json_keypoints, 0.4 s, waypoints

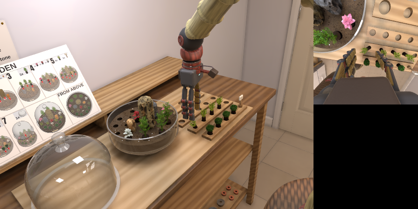R 463 -382 115, 0 0 -100, -14 -99 0, 68. Camera 223 422 644, 38 -77 -51, -92 -39 -9
{"arm": {"points": [463.6, -382.4, 234.8, 469.1, -338.3, 115.0, 457.1, -425.4, 114.6]}}

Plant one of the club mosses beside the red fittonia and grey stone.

{"arm": {"points": [463.9, -382.9, 192.6, 469.3, -338.7, 72.8, 457.4, -425.8, 72.4]}}
